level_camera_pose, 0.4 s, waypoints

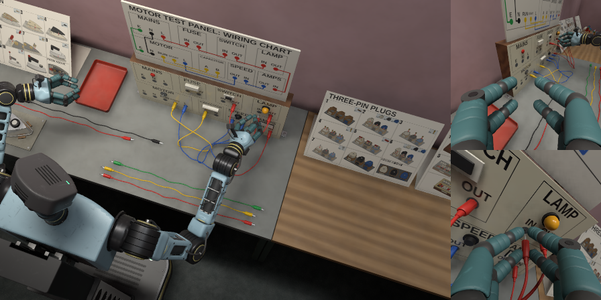R 138 1494 743, 47 22 85, 76 -59 -27, 3, tips 18 -10 131, 19 10 131, -19 11 132, -19 -12 132. L -494 1411 823, 92 29 27, 28 1 -96, 23, tips 19 19 131, 19 -20 131, -19 -19 131, -19 19 131. Base. Camera 1682, 2 92 39, 100 -2 0
R534874436547522585576441473003t500500500i500500500m500500500r500500500 L376853456592529527528501404023t500500500i500500500m500500500r500500500 B500500500

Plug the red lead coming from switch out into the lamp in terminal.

R535873439547523585576441473003m500475487r500525487
